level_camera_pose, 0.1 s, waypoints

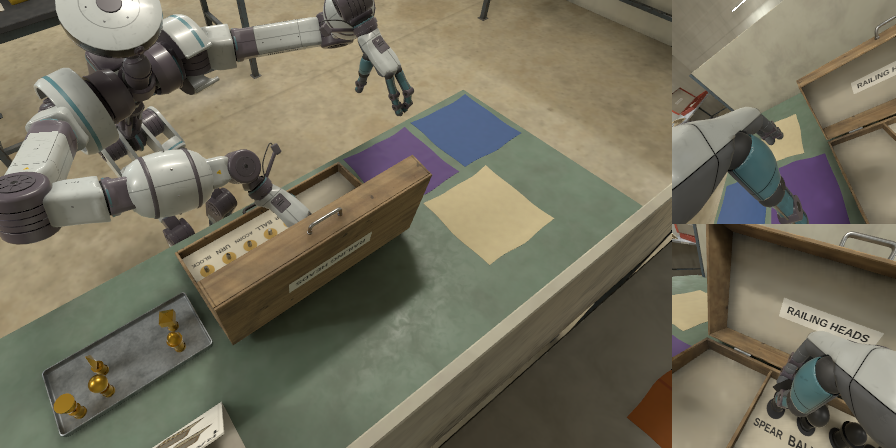R -115 961 727, 23 95 19, 66 -1 -75, 6, tips 21 45 153, 29 72 154, 6 72 155. L 90 748 998, 0 100 0, -74 0 67, 119, tips 22 14 152, 30 -130 154, 6 -130 154. Base. Camera 1056, -3 79 61, 100 4 0
R471740432523595519566499425006t500500500i500500500m500500500 L522687499500600500426500567119t500500500i500500500m500500500 B500500500

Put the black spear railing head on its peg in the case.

R471742432523595520566500425000t500511497i500494498m500496498
